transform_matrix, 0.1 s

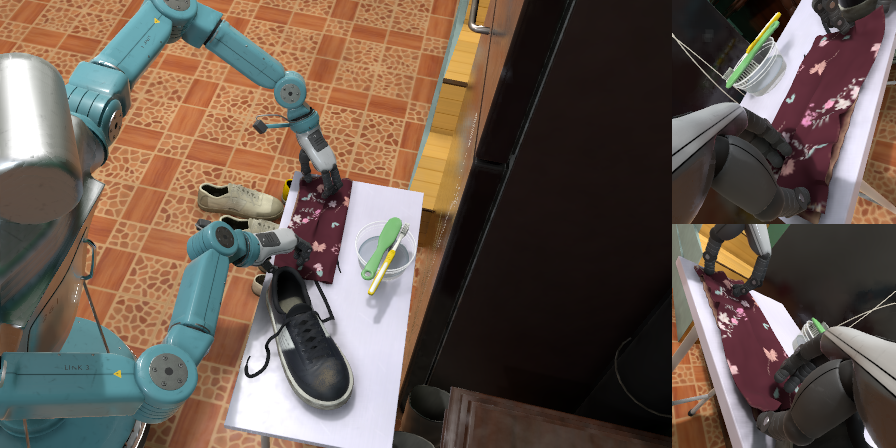R 499 261 629, 19 15 -97, 74 62 24, 36, tips 15 21 124, 21 73 125, 4 72 125. L 509 486 619, 0 0 -100, -85 52 0, 38, tips 15 -22 124, 21 -78 125, 4 -73 125. Camera 698 -523 1807, -8 61 -79, 97 22 6
right matrix: -0.641 0.745 0.187 0.499 0.768 0.623 0.151 0.261 -0.004 0.240 -0.971 0.629; gripper: 0.036; thumb: 0.015 0.021 0.124; index: 0.021 0.073 0.125; middle: 0.004 0.072 0.125
left matrix: -0.523 -0.852 -0.003 0.509 -0.852 0.523 0.001 0.486 0.001 0.003 -1.000 0.619; gripper: 0.038; thumb: 0.015 -0.022 0.124; index: 0.021 -0.078 0.125; middle: 0.004 -0.073 0.125

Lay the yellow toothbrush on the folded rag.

right matrix: -0.641 0.745 0.186 0.496 0.768 0.623 0.151 0.258 -0.003 0.239 -0.971 0.630; index: 0.022 0.072 0.125; middle: 0.004 0.071 0.125
left matrix: -0.523 -0.853 -0.003 0.509 -0.853 0.523 0.001 0.486 0.001 0.003 -1.000 0.621; gripper: 0.046; thumb: 0.015 -0.015 0.125; index: 0.021 -0.079 0.126; middle: 0.004 -0.079 0.126
